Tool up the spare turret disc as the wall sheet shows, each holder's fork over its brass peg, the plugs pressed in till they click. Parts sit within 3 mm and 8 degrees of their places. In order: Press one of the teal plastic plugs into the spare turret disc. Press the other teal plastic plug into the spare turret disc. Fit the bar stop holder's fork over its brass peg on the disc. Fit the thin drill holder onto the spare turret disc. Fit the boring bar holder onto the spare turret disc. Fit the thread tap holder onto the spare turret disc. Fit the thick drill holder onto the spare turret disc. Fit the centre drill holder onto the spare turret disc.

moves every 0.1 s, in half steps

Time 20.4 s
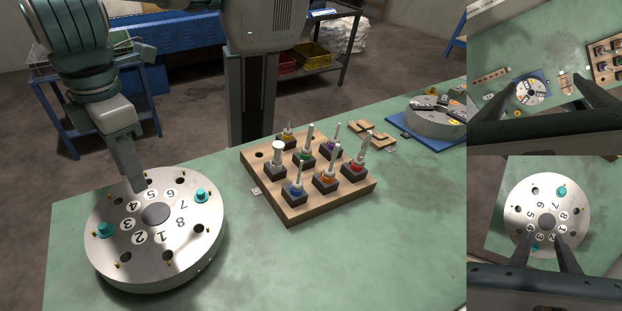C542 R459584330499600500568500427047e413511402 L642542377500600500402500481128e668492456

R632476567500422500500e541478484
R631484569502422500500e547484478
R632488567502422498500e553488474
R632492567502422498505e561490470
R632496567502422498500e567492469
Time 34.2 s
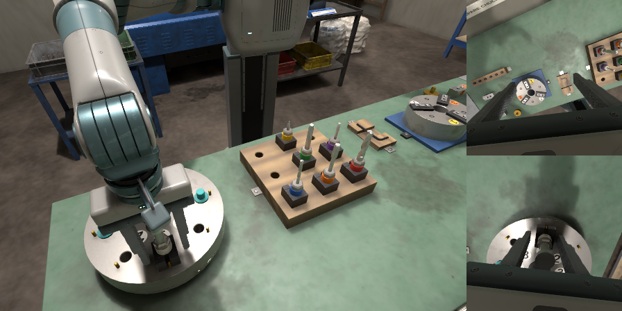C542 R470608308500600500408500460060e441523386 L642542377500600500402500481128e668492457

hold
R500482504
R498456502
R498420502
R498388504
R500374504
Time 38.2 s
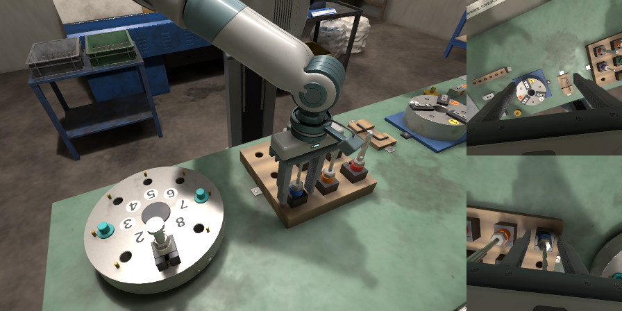C542 R535614343500600500408500460060e468513384 L642542377500600500402500481128e668492456

R498498502500500500460
R498498502500500500460
R498498502500498500460
R498498502500498500490
R498484502500500500490
R498462502500500500490
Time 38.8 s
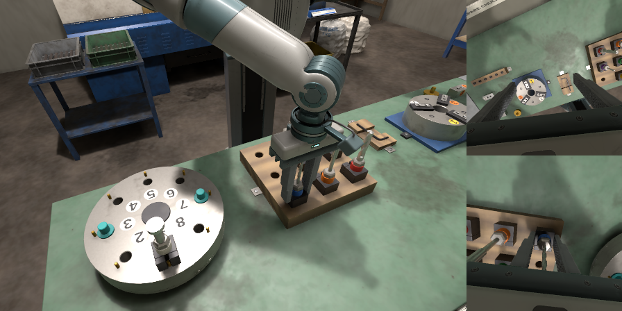C542 R535614343499600500409500459040e468513384 L642542377500600500402500481128e668492456

R498432502
R498406502
R486396503
R464400503498496498500
R432416499500490498500
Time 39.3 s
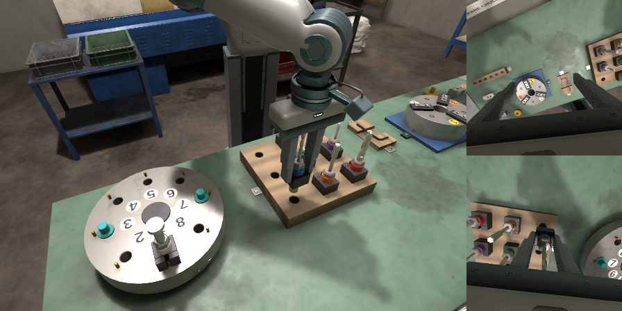C542 R532596343500600500409500458040e465504387 L642542377500600500402500481128e668492457

R398432496500484500500
R376450495500476500500e401482520
R362466495500470500500e391492524
R358478497500464500500e389502526
R358488497500462500500e389512528
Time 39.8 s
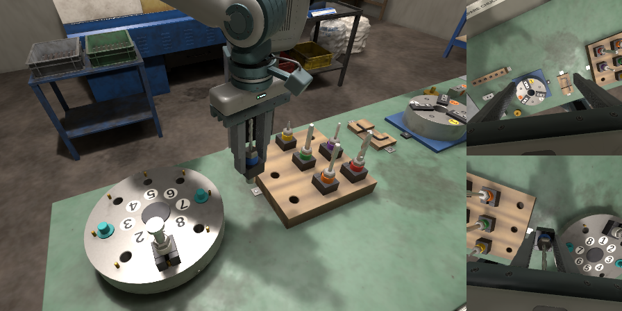C542 R507588342500600500419500442040e443500392 L642542377500600500402500481128e668492457

R358494497500462500500e395518528
R358496495500462500500e399520532
R358498497500462500500e403524534
R356500497500462500500e407526537
R356502497500462502500e412528539
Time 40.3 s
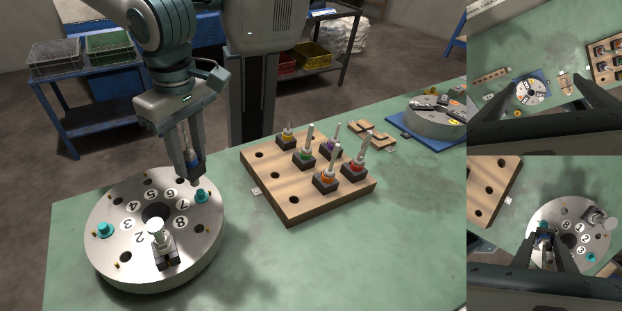C542 R478589341501600500438500422040e421503400 L642542377500600500402500481128e668492457

R358504497500462502500e418530539
R360508497500462502500e422534541
R360510497500464500500e428532541
R364514497500468500500e436530540
R372516497500476500500
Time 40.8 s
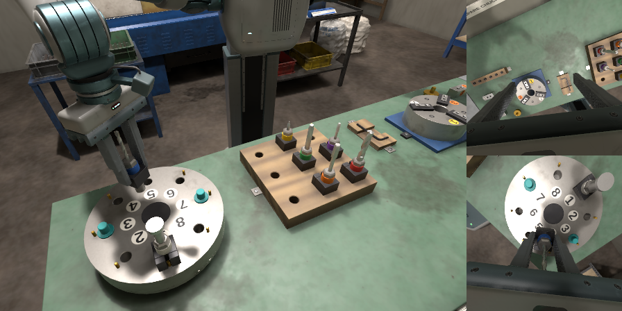C542 R449592340501600500459500409040e404510410 L641542377500600500402500481128e668492456

R396520498500484502500
R426524499
R458522500
Re494520500
hold
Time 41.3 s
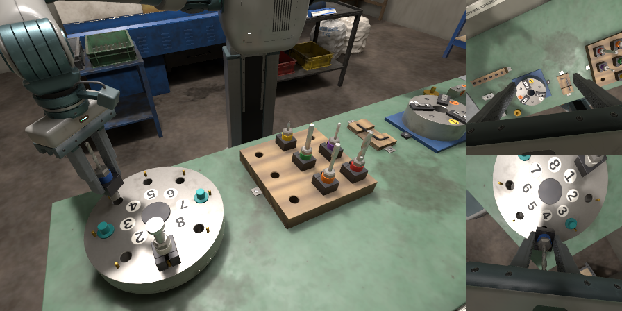C542 R436597339500600500464500407040e397515414 L641542377500600500402500481128e668492456

hold
R502494504
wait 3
R504494502
hold
R504494504
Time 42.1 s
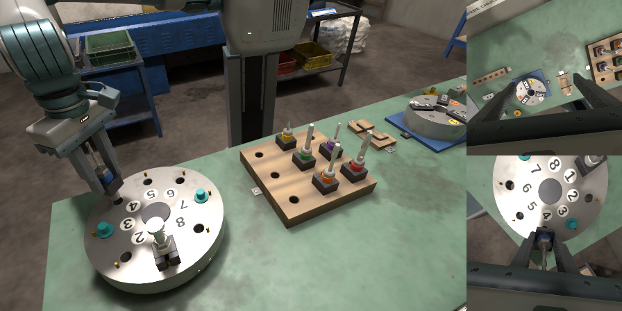C542 R437597339500600500464500407040e397516414 L641542377500600500402500481128e668492456

R504494504
hold
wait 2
R502502502
R500514502
R500524502
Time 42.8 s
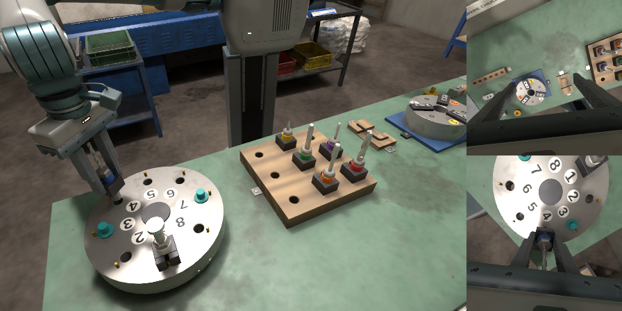C542 R437597340500600500464500407040e397516414 L641542377500600500402500481128e668492456

R500530502
R500532502
R502534504
R502530504
R502524504
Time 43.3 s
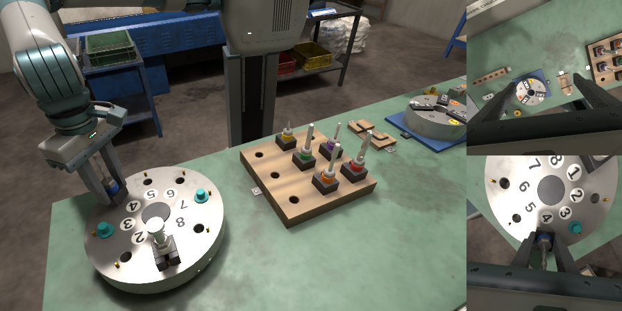C542 R437605339500600500464500407040e397519413 L641542377500600500402500481128e668492456

R502514504
hold
hold
hold
R500500502500500500520
hold
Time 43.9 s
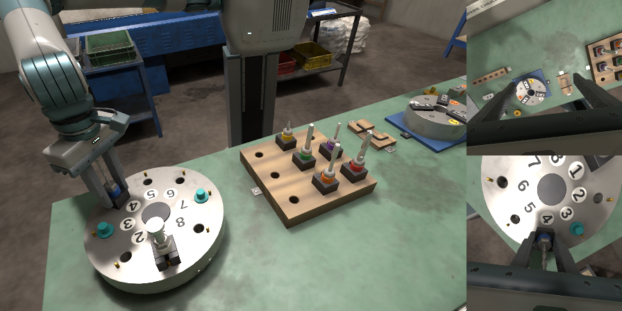C542 R437608339500600500464500407045e397520413 L641542377500600500402500481128e668492456

hold
hold
R500482502
R500456504e504478502
R502420504
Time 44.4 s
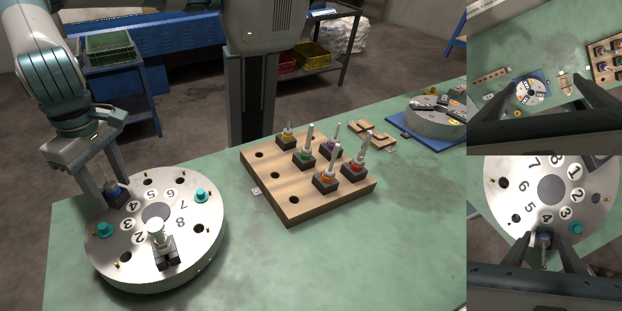C542 R437604339500600500464500407060e397520413 L641542377500600500402500481128e668492456

R504392504
R518380507500496500500
R538382513500490500500
R567396523500476500500e528452491
R595412532500458500500e537454483
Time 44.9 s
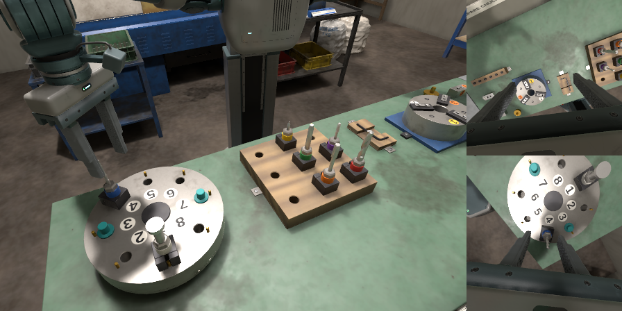C542 R444582341500600499471500404060e398511415 L641542377500600500402500481128e668492456

R615430538502438500500e545460476
R627442541502422500500e553462470
R630454543502412500500
R634460543500408500500
R636466545500406500500
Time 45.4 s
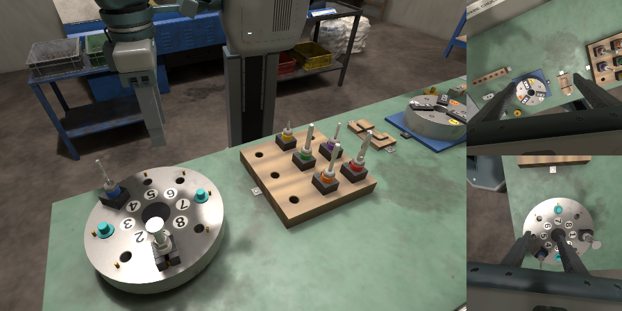C542 R470571349500600500528500404060e408503409 L642542377500600500402500481128e668492456

R636472545500404500500e572480459
R638478545502404500500e580482457
R638484545502404498500e586484455
R638486545502404498500e592488455
R638490545500404498500e596492456
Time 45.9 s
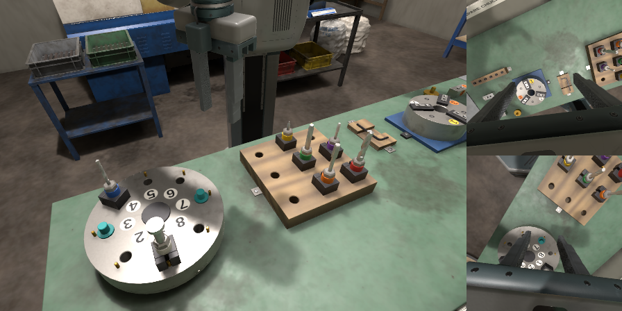C542 R498568357500600500582501443060e423498401 L642542377500600500402500481128e668492456

R638494545500404498500e602498456
R638500545500404500500e606504458
R638508545500406500500e610510460
R636518545500406500500e614518460
R630534543500414498500e611528462
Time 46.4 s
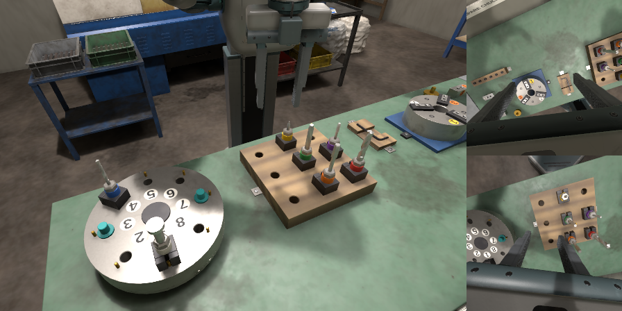C542 R527569365499600500600501508060e444498393 L642542377500600500402500481128e668492456

R625550541502426498500e609534466
R607572534500444498500
R581592527500462498500
R551612518
R524626511500490498500
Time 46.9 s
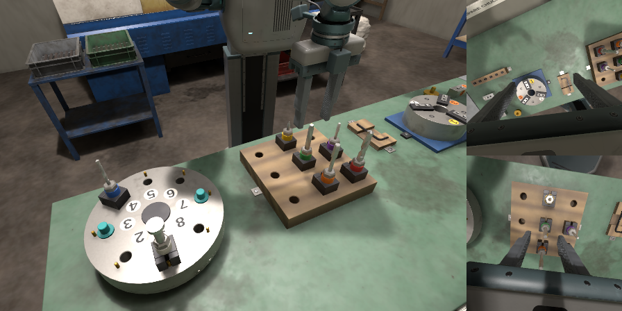C542 R546587371499600501592501540060e462507386 L642542377500600500402500481128e668492456

R508634504e515574481
R500632502
R498616502
R498590504
R498560504
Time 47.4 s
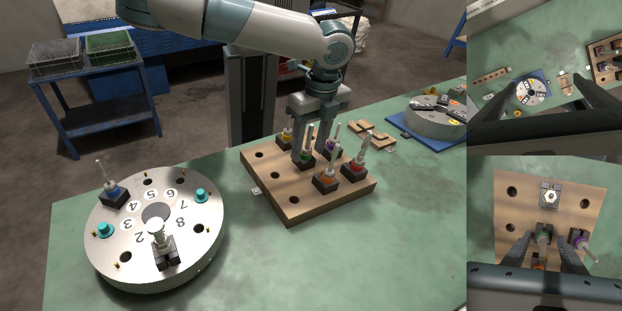C542 R547611371500600501591500541060e465521383 L642542377500600500402500481128e668492456

hold
hold
hold
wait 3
R496498500
R494500500
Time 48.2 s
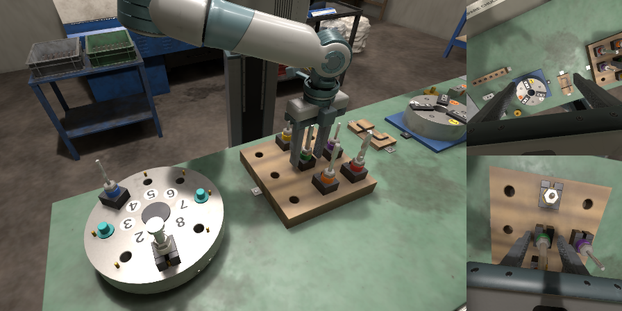C542 R546613371500600501591500541060e465524382 L642542377500600500402500481128e668492456

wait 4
R498498502500500500460
R498498502500500500460
R498498502500500500460
hold
hold
hold
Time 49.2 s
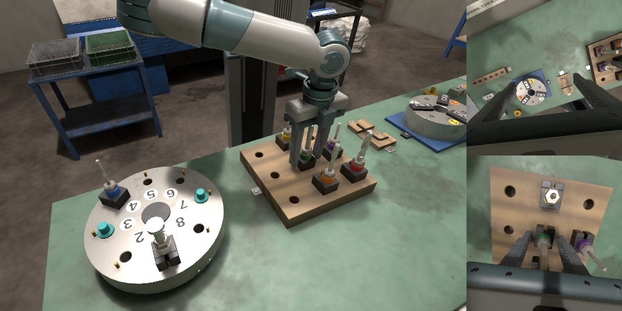C542 R546614371500600501591500541060e465524382 L642542377500600500402500481128e668492456

R498498502500500500460
R498498502500500500490
R498484502500500500490
R498462502500500500490
R498432502
R498406502
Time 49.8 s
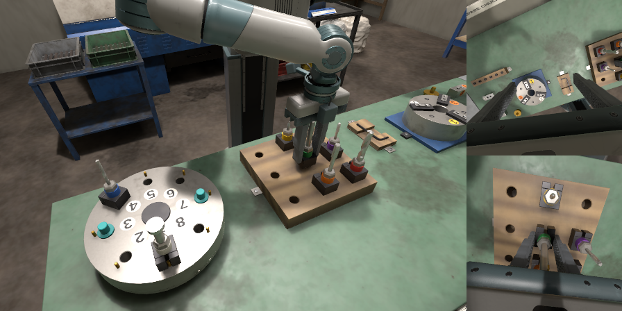C542 R546611371499600501591500541040e464522383 L642542377500600500402500481128e668492456

R490390496498506500500e490442512
R477388485498518500500e475438515
R455404466500538500500e463448515
R432430449500562500500e449464514
R418456437500582500500e441478514
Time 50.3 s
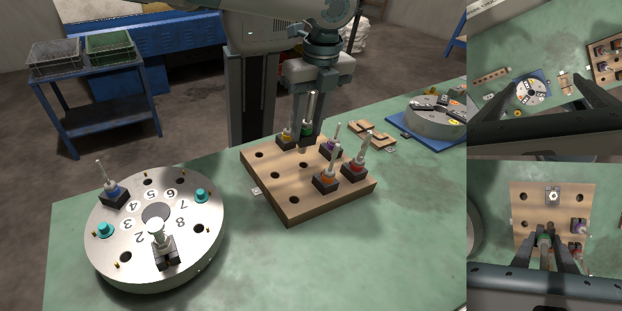C542 R541590366500600500597500524040e459510386 L642542377500600500402500481128e668492456

R410478433500596500500e442488512
R409488431498604500500e444492512
R411494431498606500500e450496510
R411494431498608500500e454498510
R411494431500608500500e458498510
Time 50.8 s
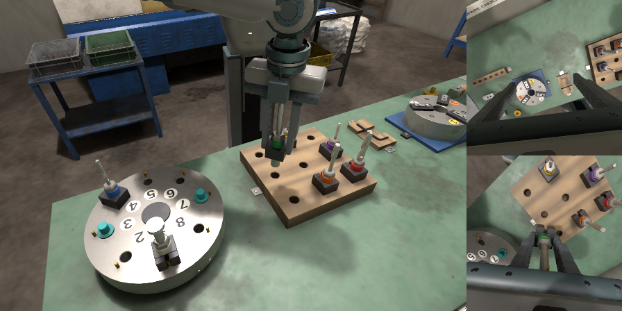C542 R522588352500600500589500454040e446508388 L642542377500600500402500481128e668492457

R409494431500608500500e464502509
R409496431500608500500e468500509
R408496433498608500500
R410494433498606502500
R411494431498606502500
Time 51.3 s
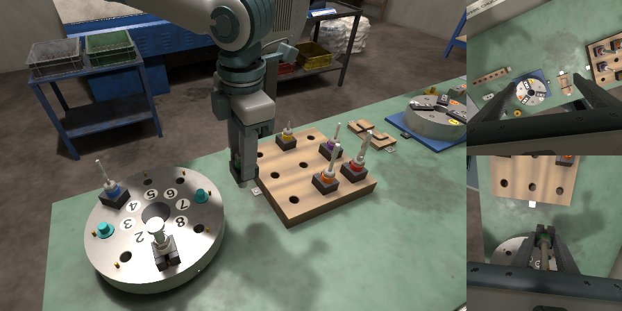C542 R504588337500600501531501405040e438508391 L642542377500600500402500481128e668492457

R409496429500606500500
R409506431498596500500
R412522435498578500500e496522494
R428536447498554502500e502526492
R453542466498530500500
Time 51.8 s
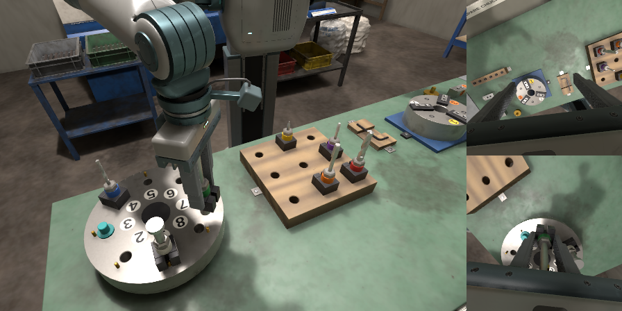C542 R486591323500600501469501405040e435511391 L642542377500600500402500481128e668492457

R477534483498514500500
R492518496
hold
hold
hold
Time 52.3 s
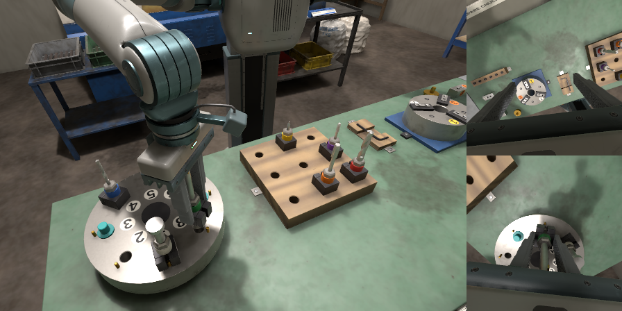C542 R483596321500600500463500407040e435514391 L642542377500600500402500481128e668492457

hold
hold
hold
R502494504
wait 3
R500504504
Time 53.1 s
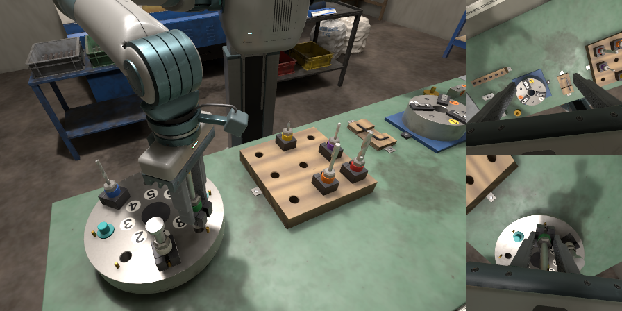C542 R483596321500600500463500407040e435514391 L642542377500600500402500481128e668492457

R500514504
R500526504
R500530502
R500532502
R500532504
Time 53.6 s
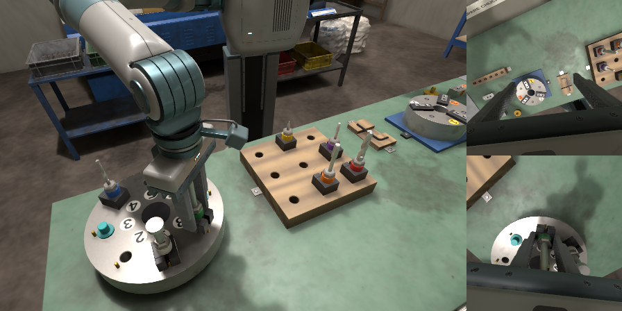C542 R483602321500600500463500407040e435516390 L642542377500600500402500481128e668492457

R500532504
R500526504
R500516504
hold
hold
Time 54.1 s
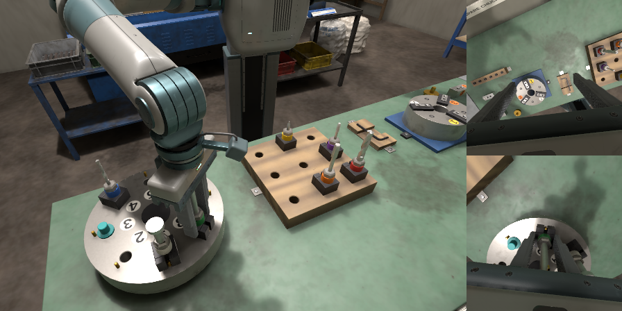C542 R483607321500600500463500407040e435519389 L642542377500600500402500481128e668492457

R500500504500498502520
hold
hold
R498500502
R498496502
